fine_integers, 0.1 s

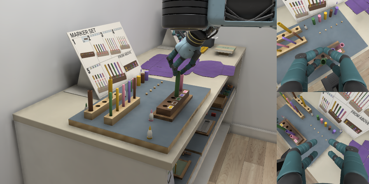R 518 -253 248, 38 39 -84, 71 -71 0, 27, tips 19 -22 131, 19 22 131, -19 22 131, -19 -22 131. L 442 2 176, 47 -27 -84, -50 -87 0, 0, tips 19 7 130, 19 -6 130, -19 -12 132, -19 15 131. Base. Camera 151 905 456, 41 -84 -37, -89 -45 3
51808,-25306,24775,-26043,-10793,-7662,2719,1858,-2157,13091,1857,2182,13125,-1857,2182,13125,-1857,-2207,13127,44187,150,17644,27804,-7476,8262,0,1855,718,13040,1857,-591,13020,-1857,-1247,13158,-1857,1530,13100,0,0,0

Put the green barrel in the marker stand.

51793,-25296,24781,-26060,-10806,-7653,2715,1858,-2163,13088,1857,2162,13140,-1857,2162,13141,-1857,-2244,13136,44726,-54,17492,27804,-7481,8256,20,1855,513,12969,1857,-235,12853,-1857,-623,12941,-1857,925,12900,0,16,3
